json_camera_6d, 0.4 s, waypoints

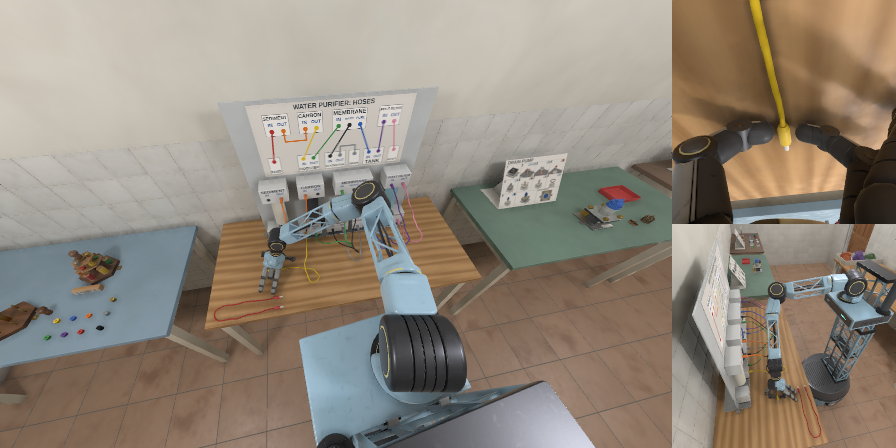R -343 250 1206, -29 65 70, -3 72 -69, 24, tips 0 -24 157, 30 125 157, 0 23 160, -30 124 157. Base. Head -16 50. Camera 1890, 0 -64 -77
{"arm": {"position": [-0.343, 0.250, 1.206], "rotation": [0.957, 0.219, 0.189, -0.030, 0.725, -0.688], "gripper": 0.024, "thumb": [0.000, -0.024, 0.157], "index": [0.030, 0.125, 0.157], "middle": [0.000, 0.023, 0.160], "ring": [-0.030, 0.124, 0.157]}, "base": [0.000, 0.000, 0.000], "head": [-0.279, 0.873]}

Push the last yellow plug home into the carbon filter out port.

{"arm": {"position": [-0.342, 0.250, 1.204], "rotation": [0.958, 0.221, 0.186, -0.031, 0.719, -0.694], "gripper": 0.028, "thumb": [0.000, -0.028, 0.160], "index": [0.030, 0.125, 0.156], "middle": [0.000, 0.023, 0.160], "ring": [-0.030, 0.124, 0.157]}, "base": [0.000, 0.000, 0.000], "head": [-0.278, 0.872]}
